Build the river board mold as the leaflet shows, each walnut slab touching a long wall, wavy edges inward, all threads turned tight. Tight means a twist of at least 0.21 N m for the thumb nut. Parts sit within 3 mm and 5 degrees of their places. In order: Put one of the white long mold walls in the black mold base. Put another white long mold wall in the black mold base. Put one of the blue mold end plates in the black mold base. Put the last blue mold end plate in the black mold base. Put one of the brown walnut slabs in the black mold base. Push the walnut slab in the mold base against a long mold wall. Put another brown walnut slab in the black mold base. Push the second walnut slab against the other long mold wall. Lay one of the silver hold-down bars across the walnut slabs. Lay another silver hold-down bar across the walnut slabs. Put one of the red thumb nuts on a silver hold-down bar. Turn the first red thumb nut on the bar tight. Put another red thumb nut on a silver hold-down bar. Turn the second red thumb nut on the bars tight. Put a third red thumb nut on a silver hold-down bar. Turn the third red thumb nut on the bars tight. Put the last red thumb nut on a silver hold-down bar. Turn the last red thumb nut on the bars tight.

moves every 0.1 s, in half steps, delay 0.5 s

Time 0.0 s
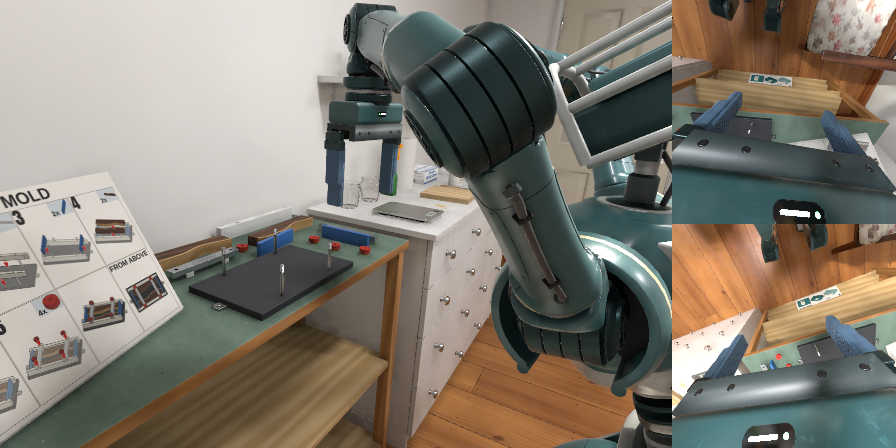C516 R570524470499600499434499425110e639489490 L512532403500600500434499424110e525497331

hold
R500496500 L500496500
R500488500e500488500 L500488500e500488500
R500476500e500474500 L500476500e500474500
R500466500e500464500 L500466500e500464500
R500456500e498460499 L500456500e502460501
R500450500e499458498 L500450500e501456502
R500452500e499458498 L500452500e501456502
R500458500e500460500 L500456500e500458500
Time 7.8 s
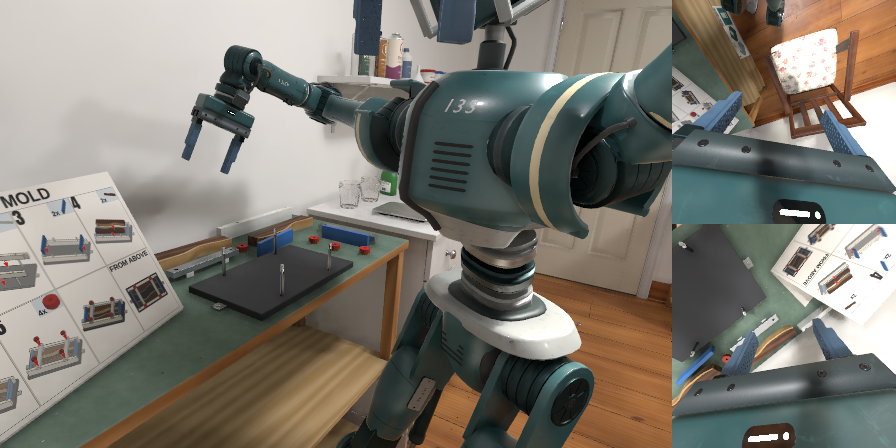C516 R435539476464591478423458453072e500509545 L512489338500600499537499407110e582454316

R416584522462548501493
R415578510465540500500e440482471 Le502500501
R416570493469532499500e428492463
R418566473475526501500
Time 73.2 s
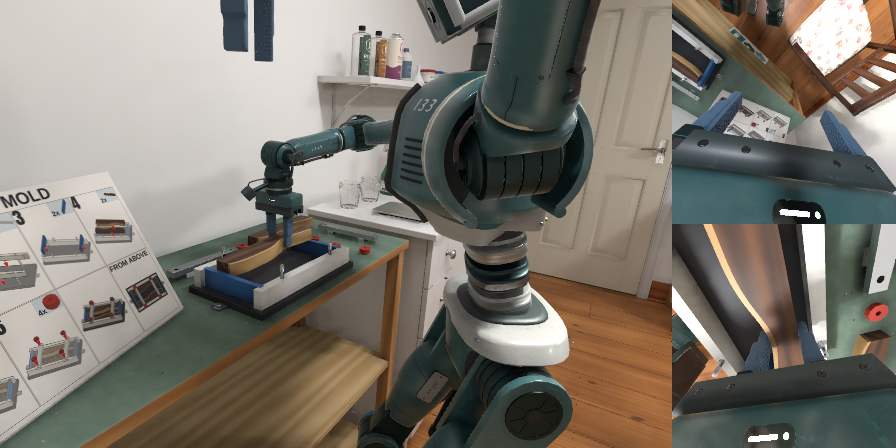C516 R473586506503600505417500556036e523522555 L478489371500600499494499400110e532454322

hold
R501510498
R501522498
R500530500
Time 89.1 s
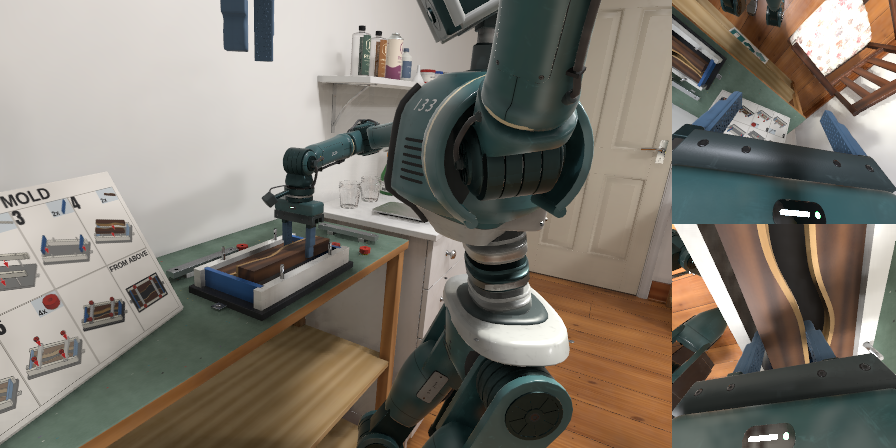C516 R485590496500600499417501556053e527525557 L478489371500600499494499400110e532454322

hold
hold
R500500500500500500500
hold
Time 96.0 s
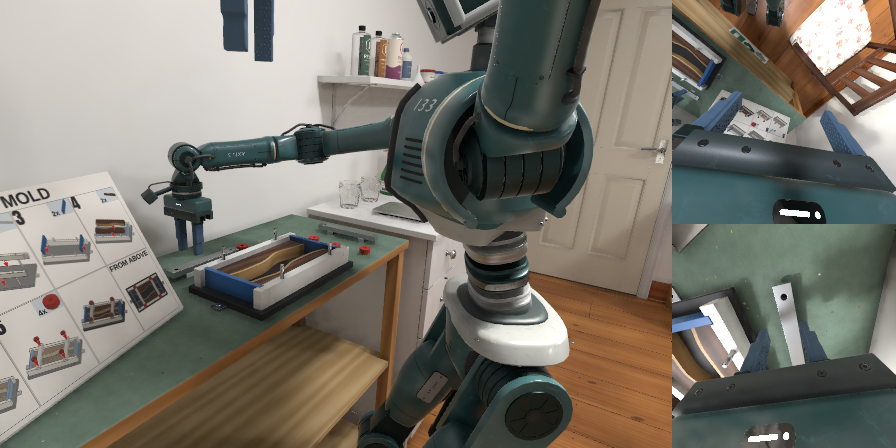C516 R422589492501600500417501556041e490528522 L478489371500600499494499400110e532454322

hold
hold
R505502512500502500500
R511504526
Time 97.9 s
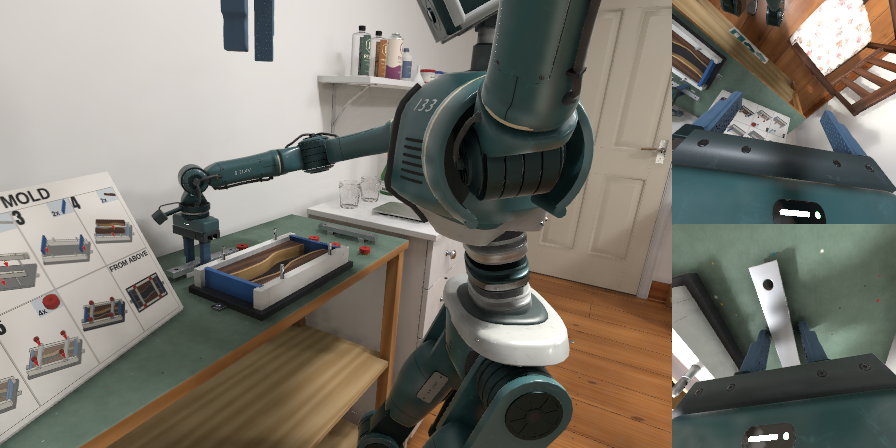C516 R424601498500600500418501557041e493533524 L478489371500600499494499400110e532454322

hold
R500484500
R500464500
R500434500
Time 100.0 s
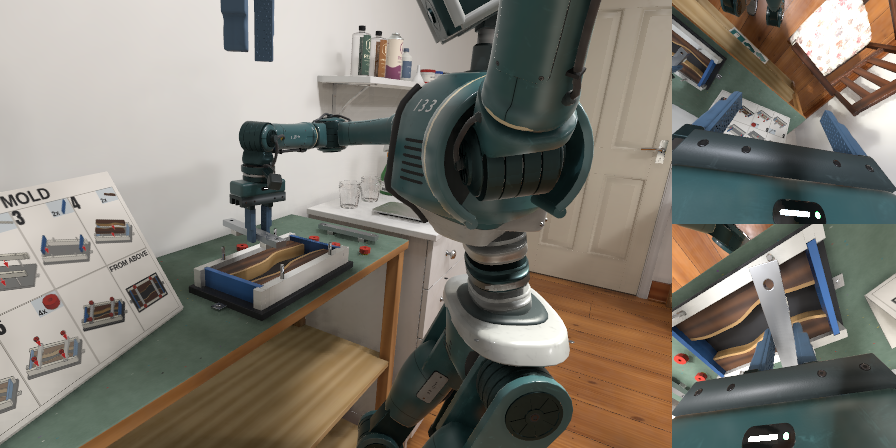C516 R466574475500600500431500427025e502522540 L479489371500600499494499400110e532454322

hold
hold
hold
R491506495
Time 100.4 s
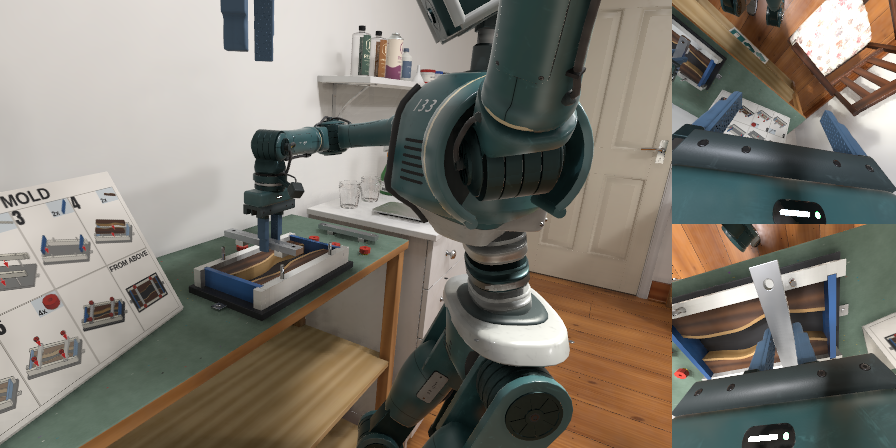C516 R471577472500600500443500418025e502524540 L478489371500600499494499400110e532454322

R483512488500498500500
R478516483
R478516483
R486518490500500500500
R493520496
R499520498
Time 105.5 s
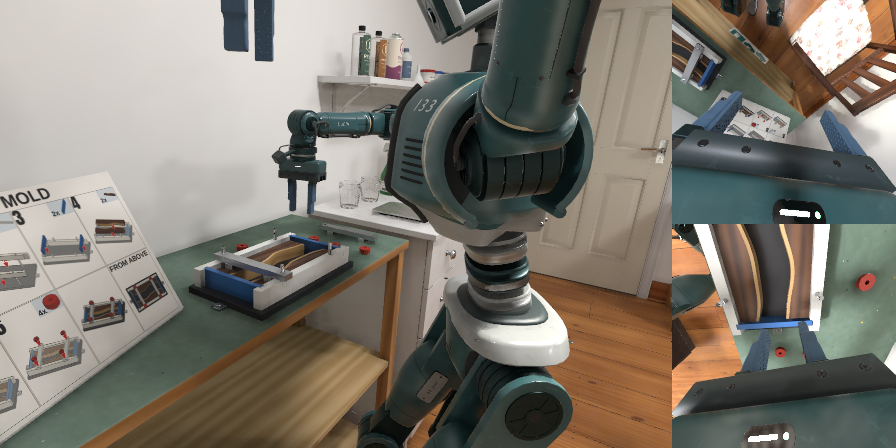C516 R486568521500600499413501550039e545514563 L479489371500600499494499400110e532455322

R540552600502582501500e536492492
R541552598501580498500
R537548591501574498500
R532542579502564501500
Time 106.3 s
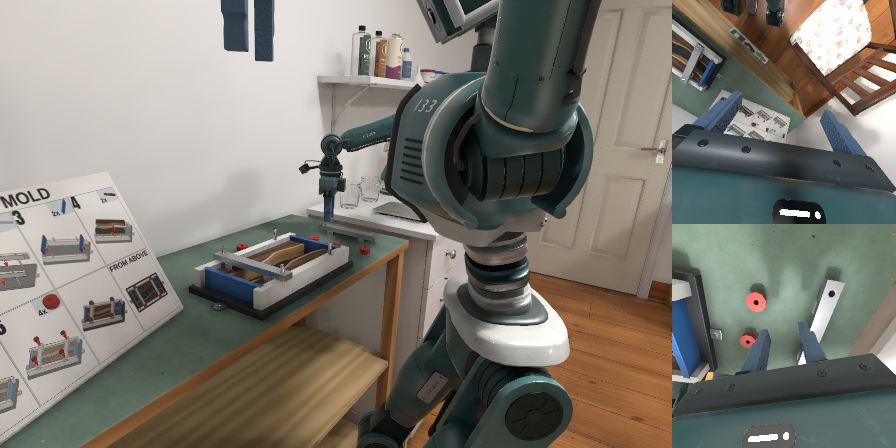C516 R505588570501600499532501595039e574506562 L479489371500600499494499400110e532455322

R499500502500500500500
hold
hold
hold
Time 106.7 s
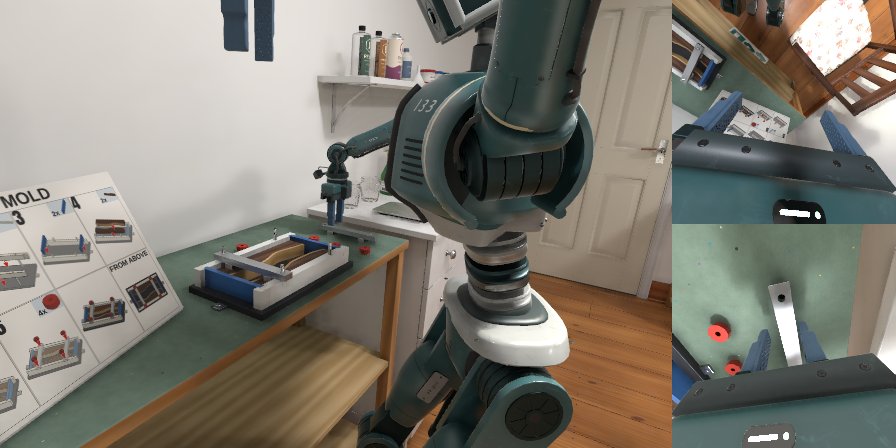C516 R509593579500600500555500584039e574506562 L478489371500600499494499400110e532455322

R511502493
R521506487500502500500
R521518487
R516530490
R510534495
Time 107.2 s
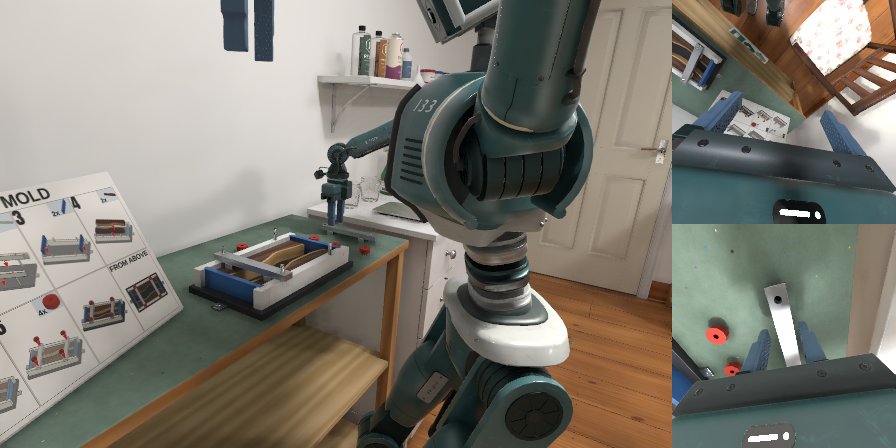C516 R509593579500600500555500583039e574506562 L478489371500600499494499400110e532455322

R503528497
R500516500
hold
R500500500
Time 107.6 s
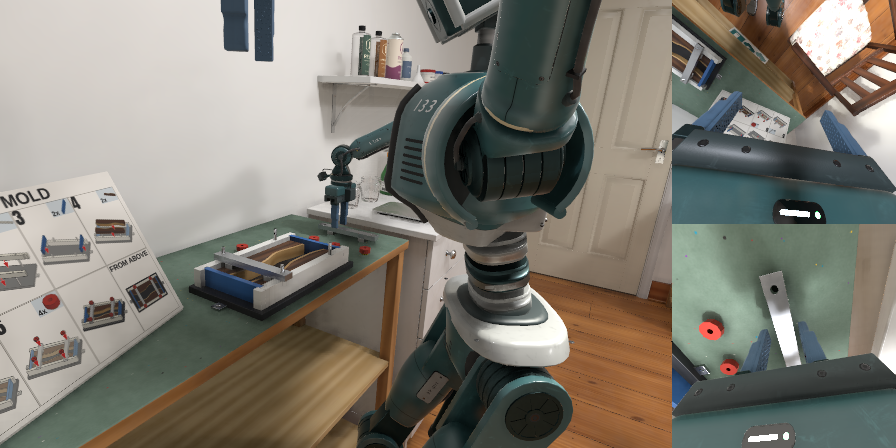C516 R513596577500600500556500583039e576505561 L479489371500600499494499400110e532455322

hold
hold
R500500500500500500460
hold
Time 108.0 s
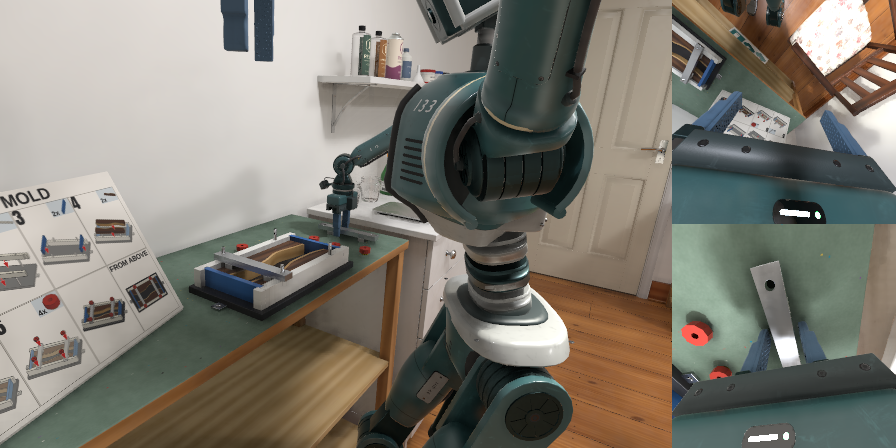C516 R514601577500600500556500583039e574505562 L478489371500600499494499400110e532455322

hold
hold
hold
hold
R498482499
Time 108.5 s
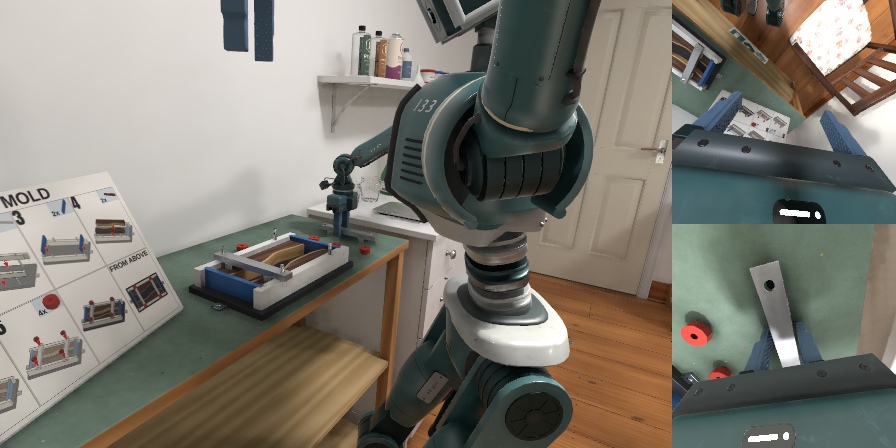C516 R514601576500600500556500583029e575505562 L478489371500600499494499400110e532455322

R495460494e518498495
R484438472e521498494
R468424446e514496496
R458420426e496504501
R451424414
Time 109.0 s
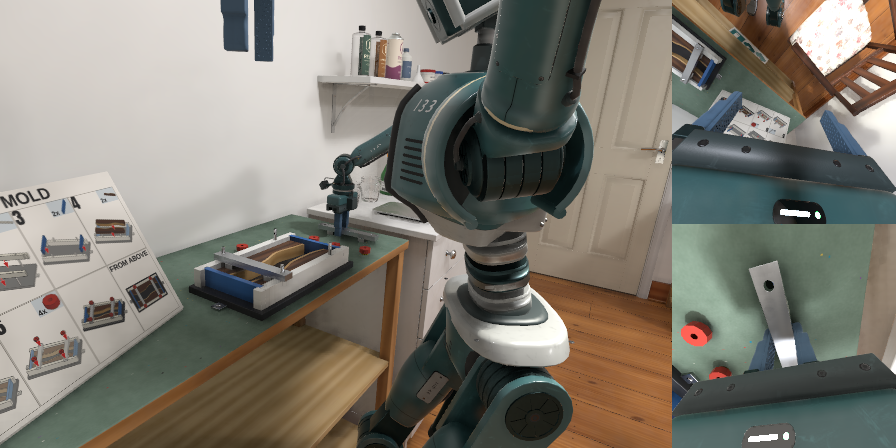C516 R514600576500600500556500583025e575505562 L478489371500600499494499400110e532455322

R445432406
R442444403
R438462395
R437480391
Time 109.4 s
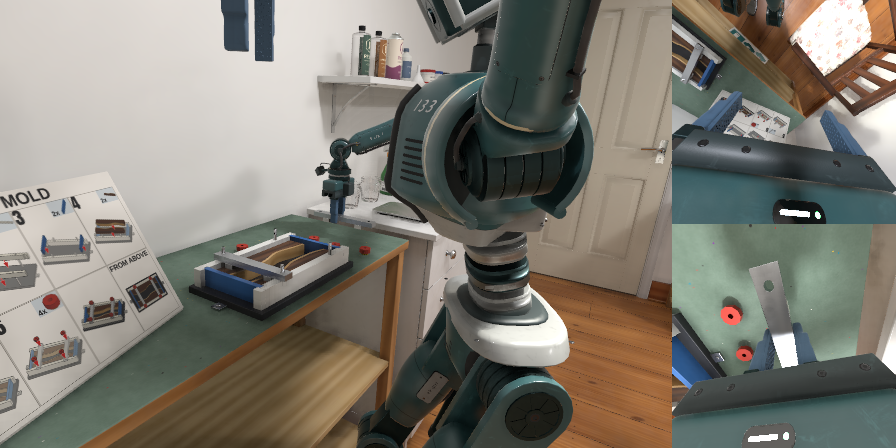C516 R509586568500600500556500583025e578505561 L479489371500600499494499400110e532455322

R437496391
R437510391
R441520398
R447524408e401528482
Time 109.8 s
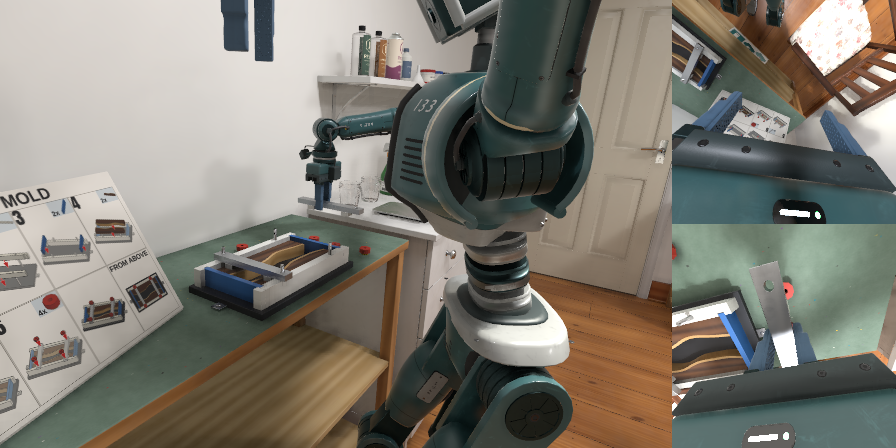C516 R497573547500600500556500583025e571507563 L479489371500600499494499400110e532454322

R462520432
R476512457
R489506480
R497502495
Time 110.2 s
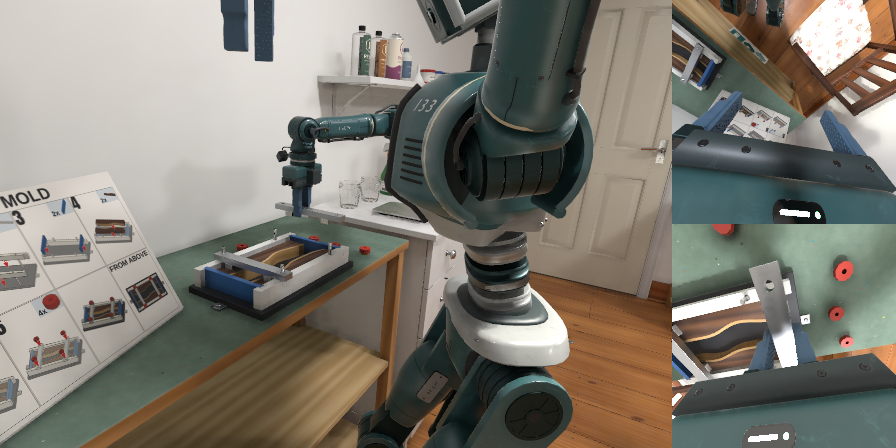C516 R482574520500600500556500583025e543516563 L478489371500600499494499400110e532454322

R500500500
hold
hold
hold
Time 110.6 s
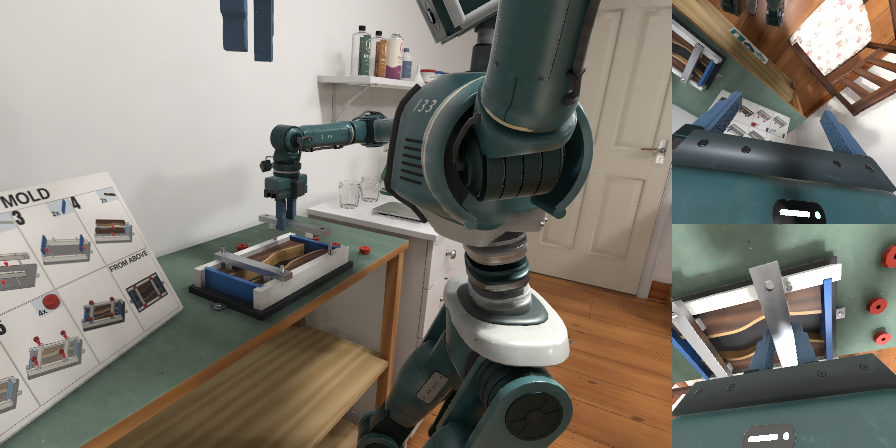C516 R476577510500600500556500583025e532519559 L478489371500600499494499400110e532455322

hold
R509506505
R519512508
R524516510501500502500
R524516511
R517518507
R508520502
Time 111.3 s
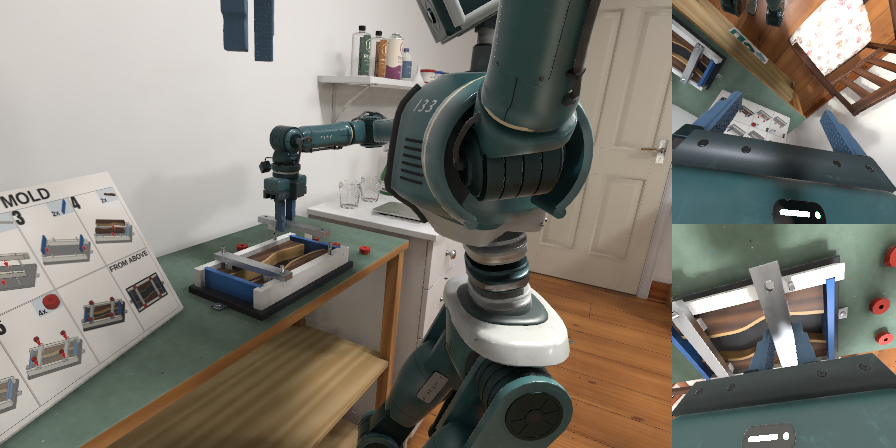C516 R476578510500600500556500583025e532520559 L478489371500600499494499400110e532455322

R504520501
R502520501
R500520500
R501518498
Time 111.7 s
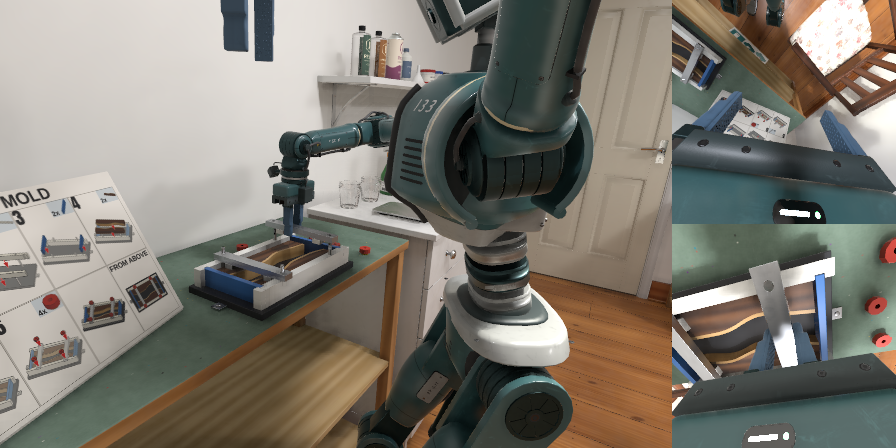C516 R481581512499600501556500583025e536519561 L479489371500600499494499400110e532455322

hold
hold
hold
R502510501
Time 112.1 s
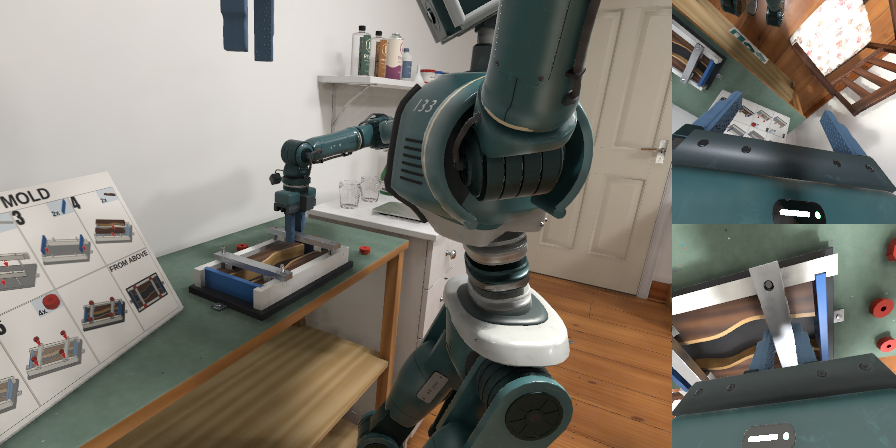C516 R481587512499600501556500583025e537521561 L478489371500600499494499400110e532455322

R502518501
R501514498
hold
hold
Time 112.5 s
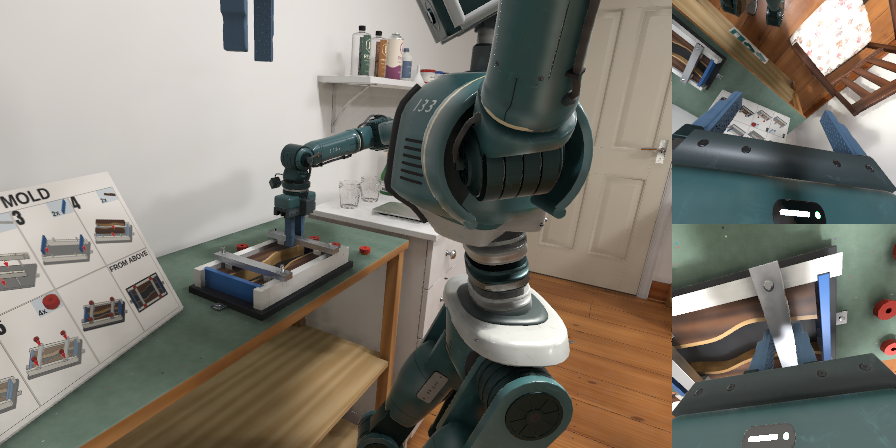C516 R481588512499600501556500583025e537521561 L478489371500600499494499400110e532455322

hold
R500500500
hold
hold
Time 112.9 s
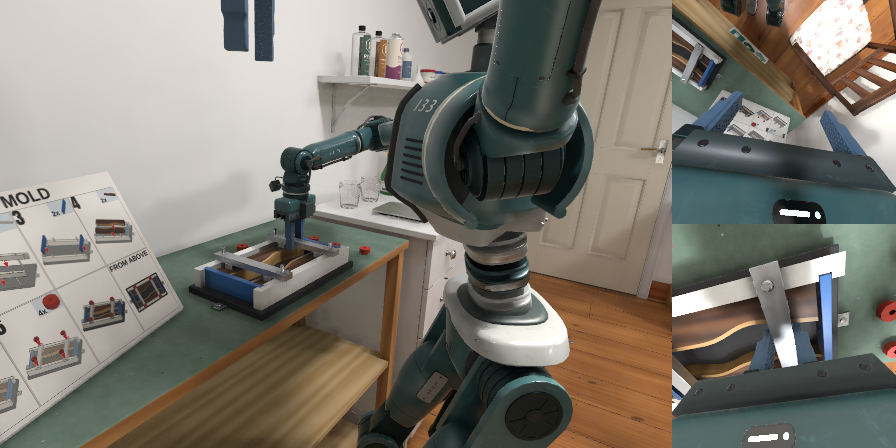C516 R481590512499600501556500583025e537522561 L479489371500600499494499400110e532454322

hold
R500498500
hold
hold
hold
R500500500500500500514
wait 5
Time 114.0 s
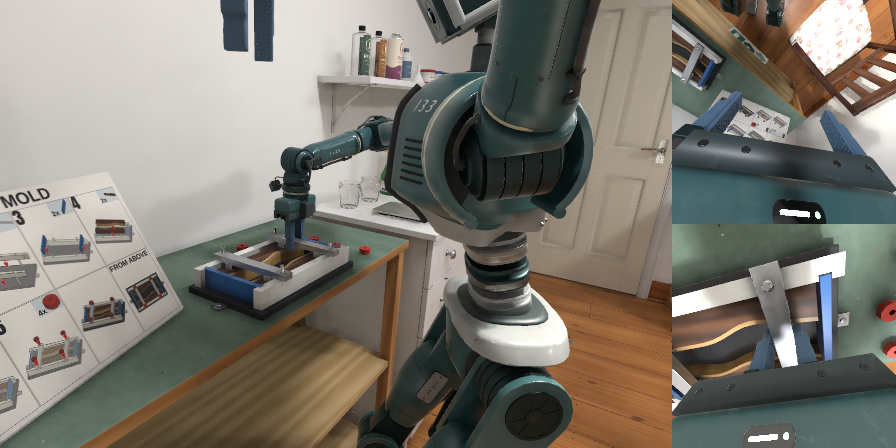C516 R481590512499600501556500583025e537522561 L478489371500600499494499400110e532455322

R500486500
R498470499
R486446504500490500500
R469430513502476501500
R435448528502454501500
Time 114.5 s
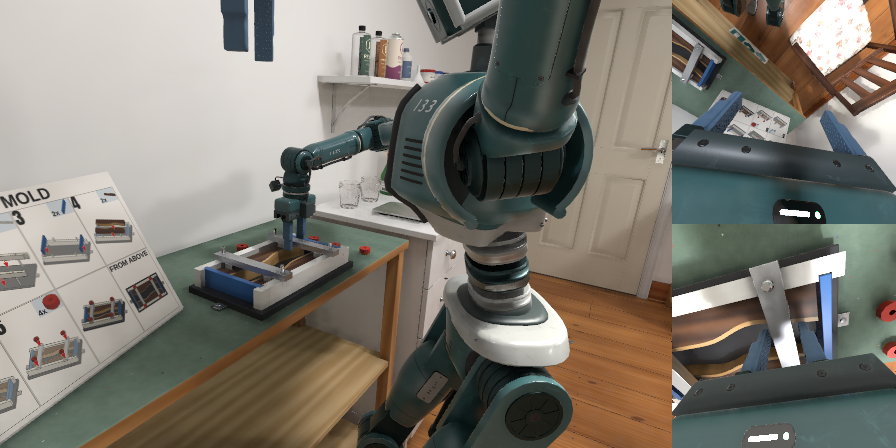C516 R481590512499600501556500583039e537522561 L478489371500600499494499400110e532455322

R406478540501434498500
R394498545501420498500
R397506544500414500503
R413518538502410501500
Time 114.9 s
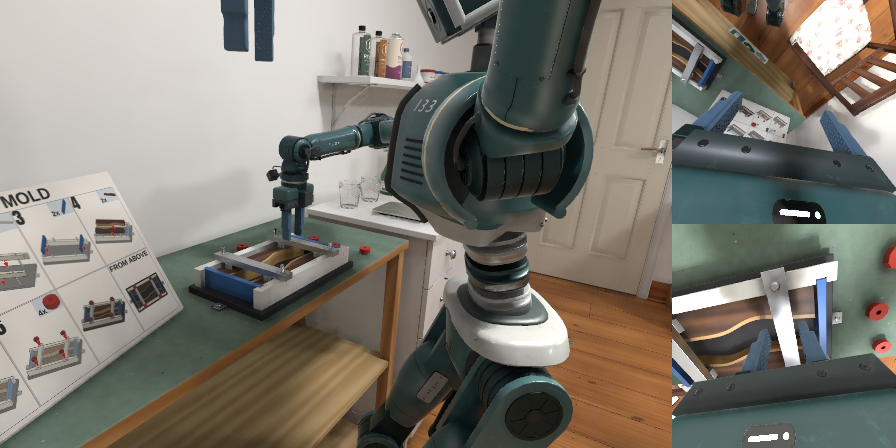C516 R479581513498600501551500586039e537520561 L479489371500600499494499400110e532455322

R432530531502406501500
R453540525502406501500e468504482
R469546520502406501504e479504487
R481552513500406500500e488512490
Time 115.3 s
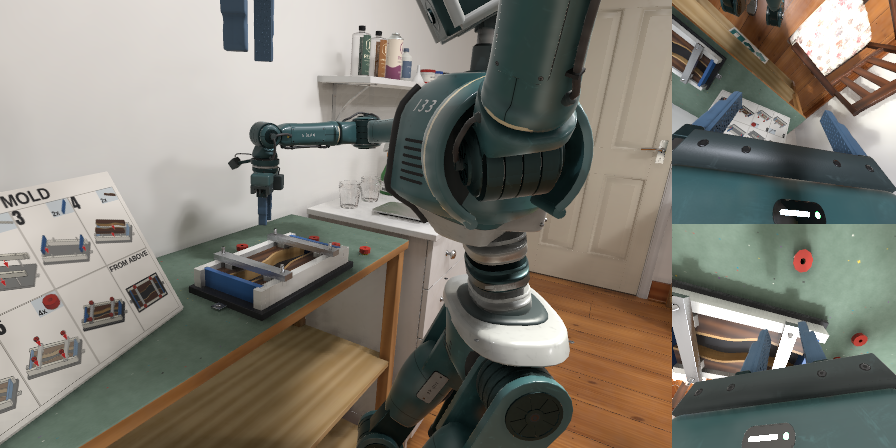C516 R456577522500600500494500600039e523521556 L478489371500600499494499400110e532455322

R491554510500410500500e494518492
R498546506499426502500
R503534503500446500500
R504518501500472500500
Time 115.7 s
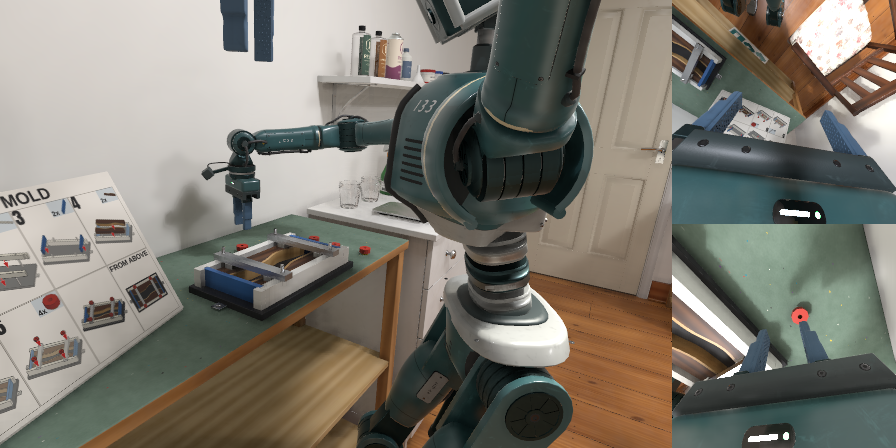C516 R445584528500600500430500571043e515523551 L478489371500600499494499400110e532455322

hold
hold
hold
hold
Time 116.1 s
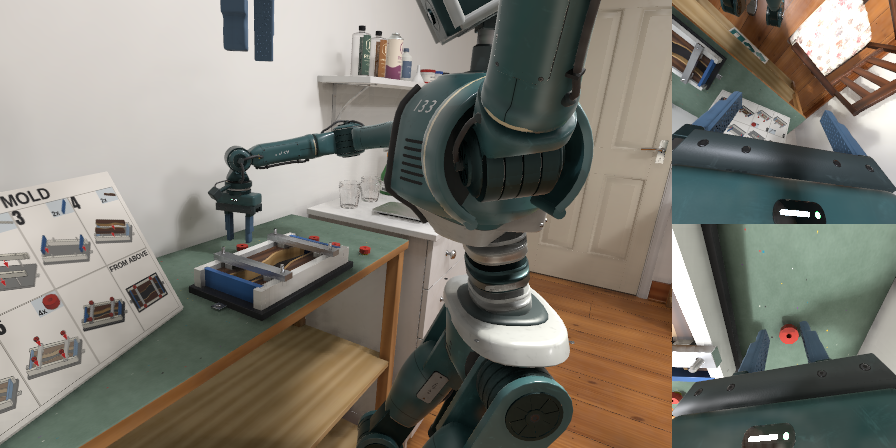C516 R444594529500600500403500523043e514526550 L479489371500600499494499400110e532455322

R500502513
R501504523
R501516525
R502526520
R501530511
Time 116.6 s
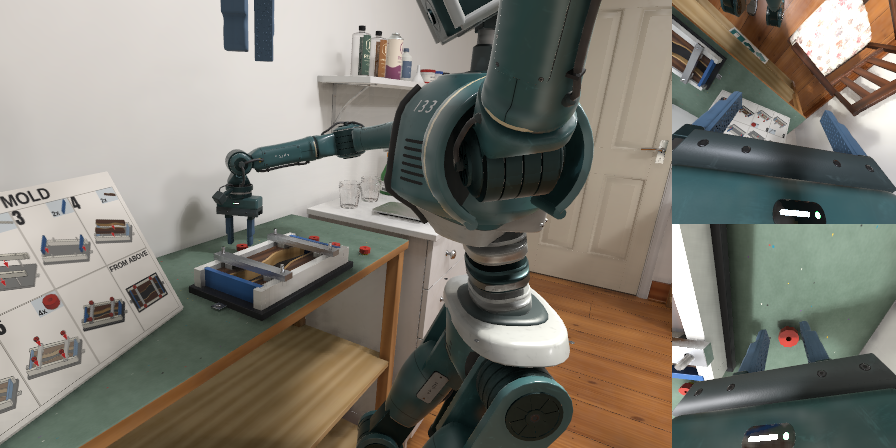C516 R444595529500600500402500520043e515526550 L478489371500600499494499400110e532455322

R501526504
R500514500
hold
hold
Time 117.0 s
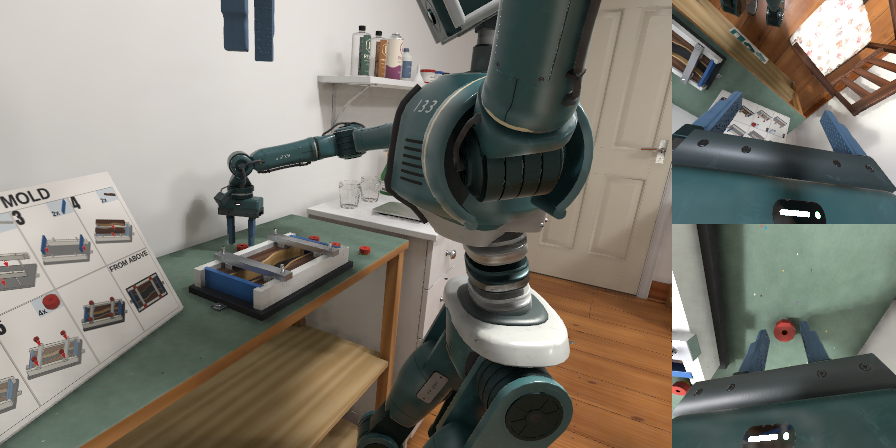C516 R444598534500600500402500520043e515527550 L479489371500600499494499400110e532455322

hold
R500500500500500500460
R500500500500500500460
R500500500500500500460
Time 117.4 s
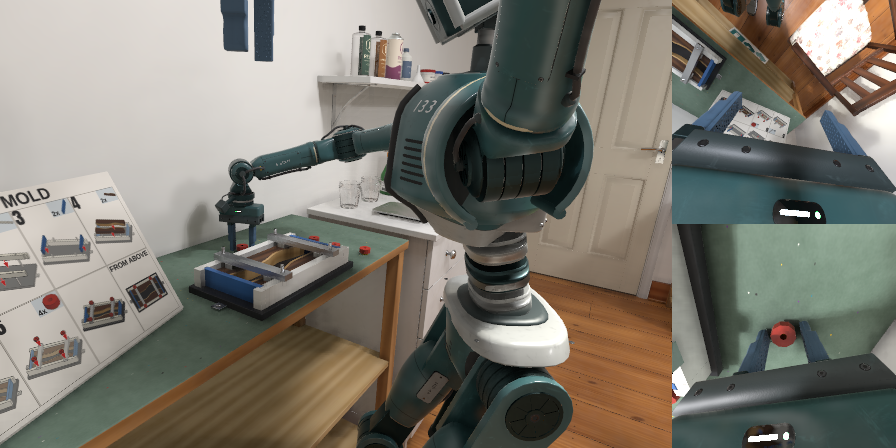C516 R444602535500600500402500520043e515528549 L478489371500600499494499400110e532455322

hold
hold
hold
hold
hold
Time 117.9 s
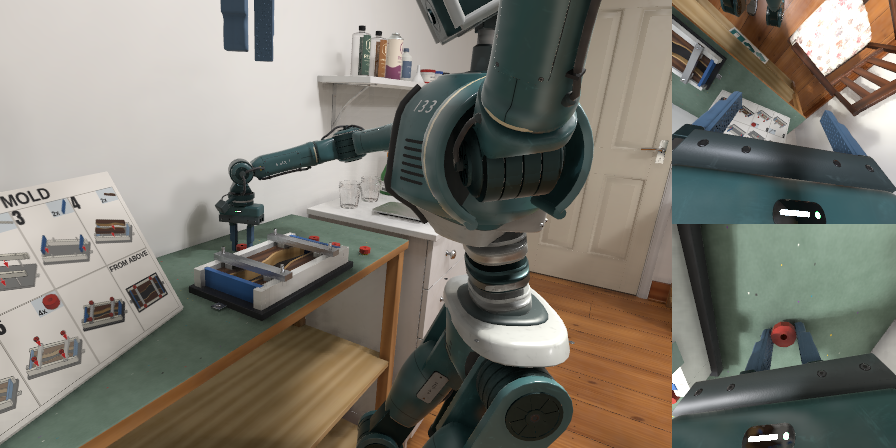C516 R444602535500600500402500520031e515529549 L478489371500600499494499400110e532455322

R500484500500498500500
R499466496500494500500
R498444479500474500500
R498432458500450500500
R497428441500428500500
R496432430500414500500
R496442424500410500500
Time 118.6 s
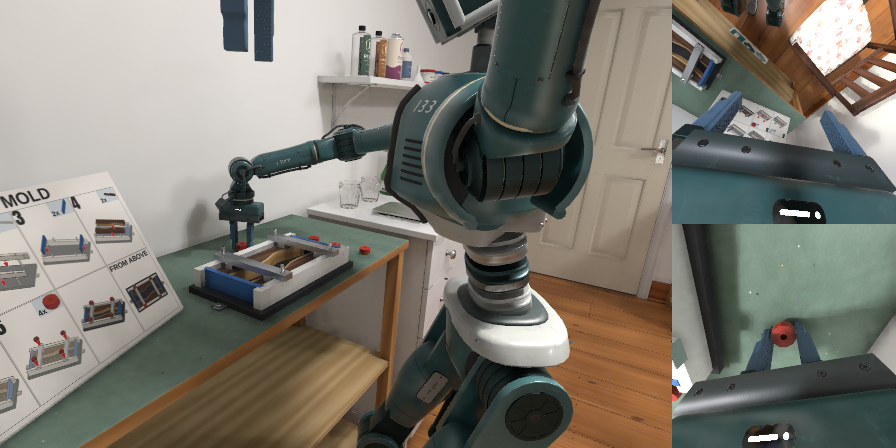C516 R444598534500600500402500518031e516527550 L478489371500600499494499400110e532455322

R498452424500408500500
R498462424500408500500
R498470424501408498500
R496478424501408498500
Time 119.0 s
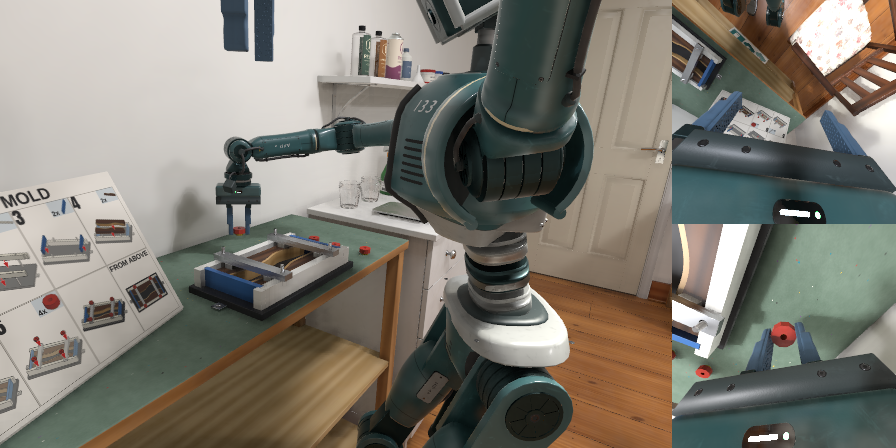C516 R444585524500600500403500476031e515523550 L479489371500600499494499400110e532455322

R496486424500408500500
R498490426500410500500e466490469
R498494430500414500500
R498496445500432500500
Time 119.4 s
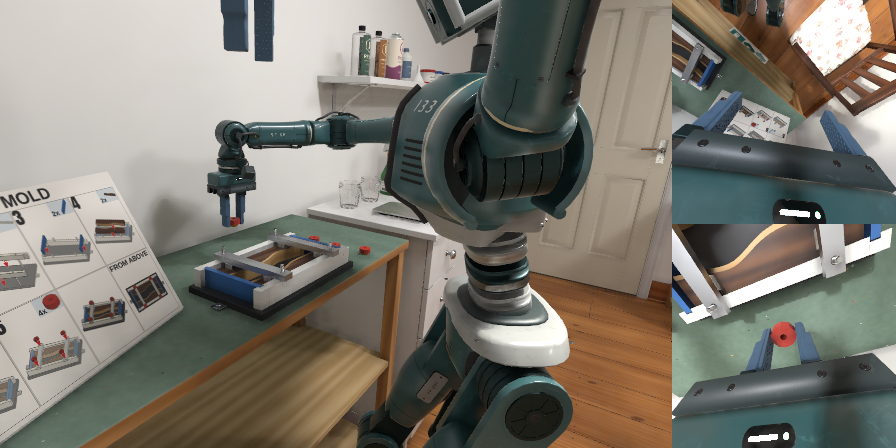C516 R444575507500600500442500419031e509520546 L479489371500600499494499400110e532455322

R499500464498454499500
R499500483498478499500
hold
hold
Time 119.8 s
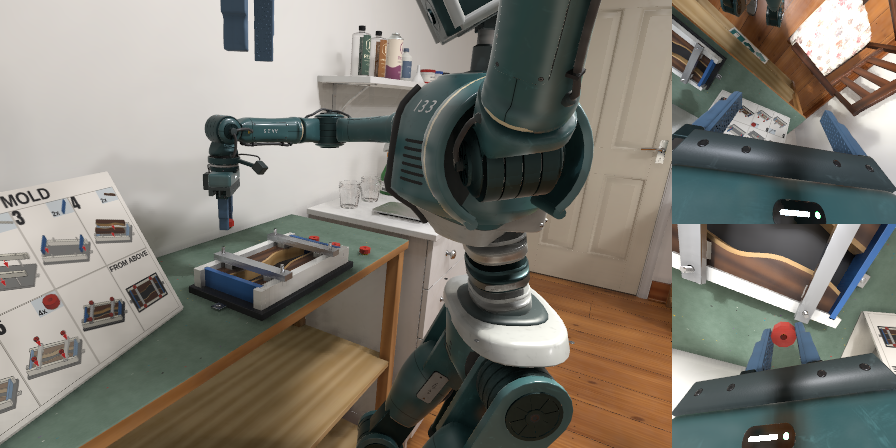C516 R443572491500600500508500400031e501519539 L478489371500600499494499400110e532455322

R500500500499500502500
hold
hold
hold
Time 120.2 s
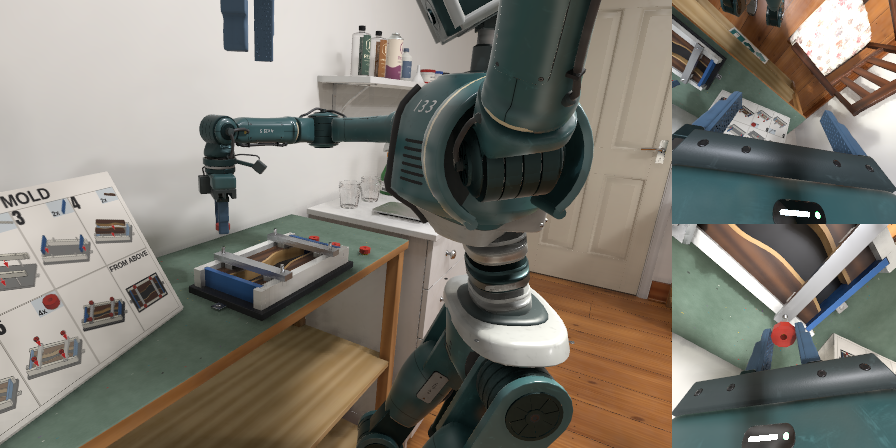C516 R443571484501600500537500407031e497519535 L478489371500600499494499400110e532455322

R498514499501500498500
R499528498
R499536498
R499536498502500501500
R501532498
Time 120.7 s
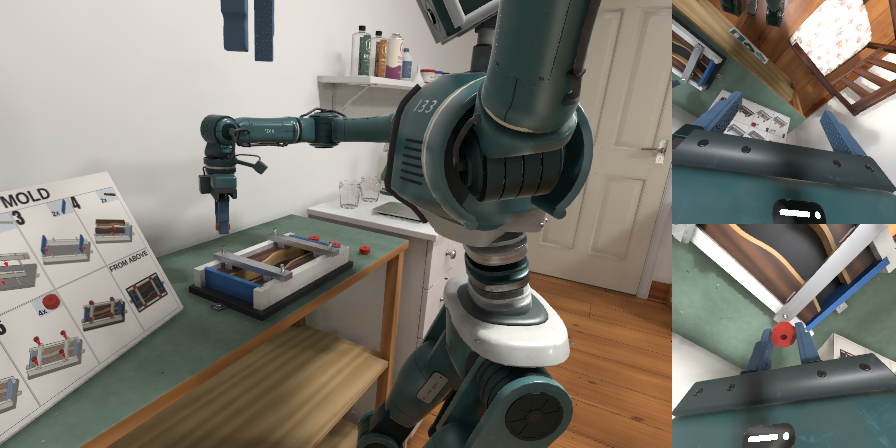C516 R443571484500600499537500407031e497519535 L479489371500600499494499400110e532455322

R501522498
R500512500
hold
hold
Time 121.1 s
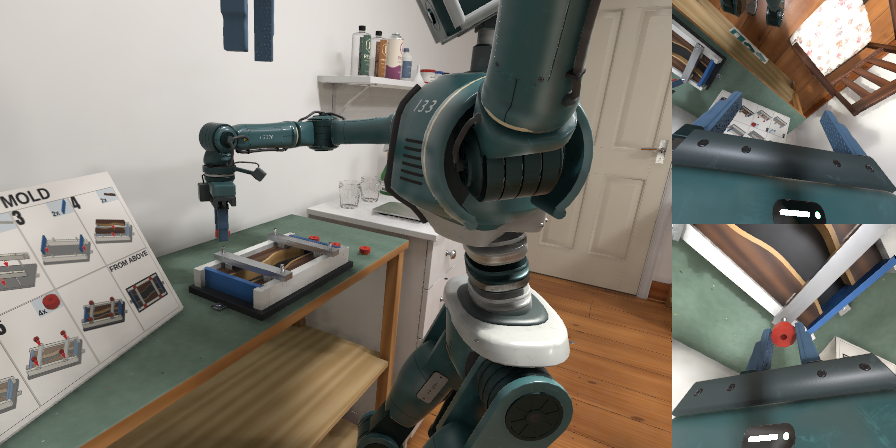C516 R443577483501600500537500407031e497522534 L478489371500600499494499400110e532455322

hold
R500506500
R500512500
R500512500
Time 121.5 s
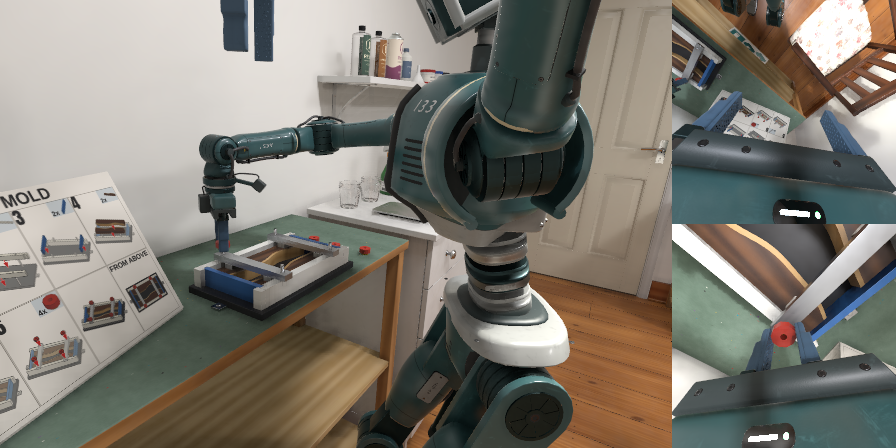C516 R443582483501600501537500407031e497523534 L478489371500600499494499400110e532455322

R498508499500508500500
R498510499500546500500
R498510499500588500500
R498510499500608500500
R498510499500612500500
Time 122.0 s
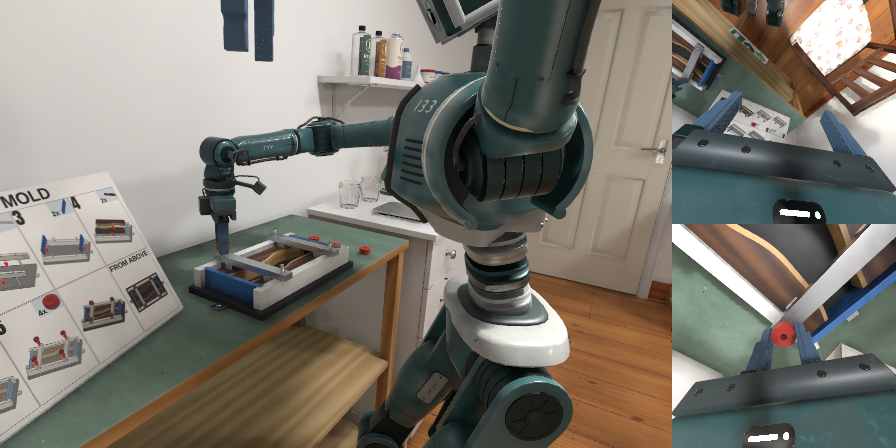C516 R443583483501600501537500407031e497523534 L479489371500600499494499400110e532455322

R499510498500612500500
R499510498500612500500
R499510498500612500500
R497510497500612500500
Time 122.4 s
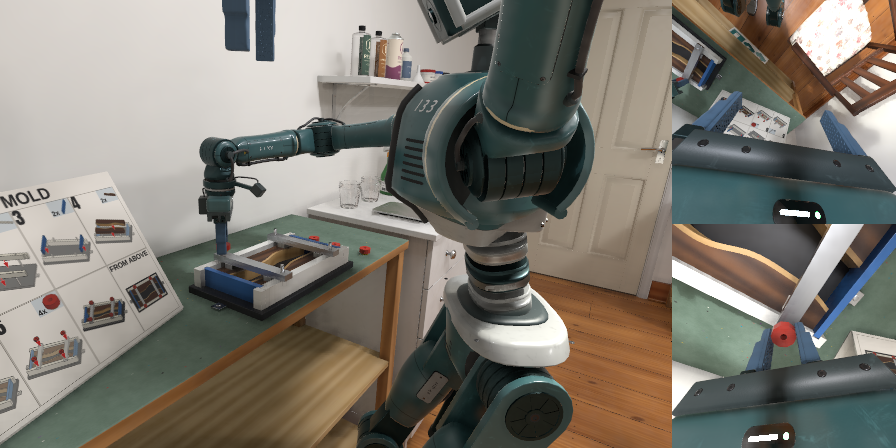C516 R443583483501600501503500400031e497524534 L479489371500600499494499400110e532455322

R497508497500612500500
R497508497500612500500
R497508497500612500500
R495508496502612501500
